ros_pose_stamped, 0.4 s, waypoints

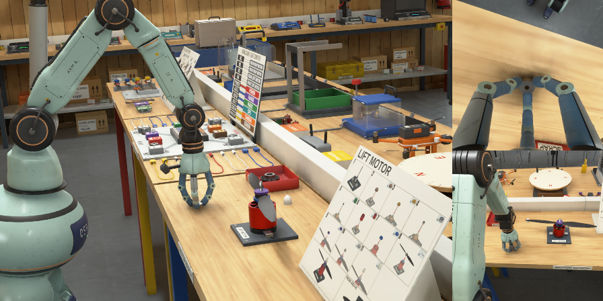R 389 81 17, 0 -1 -100, -2 100 -1, 22, tips 0 -19 146, 16 9 147, -17 10 146. Base. Camera 602 -1868 662, -6 97 -25, 100 5 -6
pose: {position: {x: 0.3890, y: 0.0808, z: 0.0166}, orientation: {x: 0.009, y: -1.000, z: 0.003, w: 0.001}}
gripper: {position: 0.0216}
thumb: {thumb_x: 0.0000, thumb_y: -0.0191, thumb_z: 0.1461}
index: {index_x: 0.0158, index_y: 0.0086, index_z: 0.1465}
middle: {middle_x: -0.0168, middle_y: 0.0096, middle_z: 0.1464}
base: {forward: 0.0000, left: 0.0000, turn_left: 0.000}

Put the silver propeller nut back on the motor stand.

pose: {position: {x: 0.4076, y: 0.0585, z: 0.1119}, orientation: {x: 0.054, y: -0.999, z: 0.002, w: 0.002}}
gripper: {position: 0.0069}
thumb: {thumb_x: 0.0000, thumb_y: -0.0112, thumb_z: 0.1429}
index: {index_x: 0.0048, index_y: 0.0035, index_z: 0.1415}
middle: {middle_x: -0.0055, middle_y: 0.0039, middle_z: 0.1410}
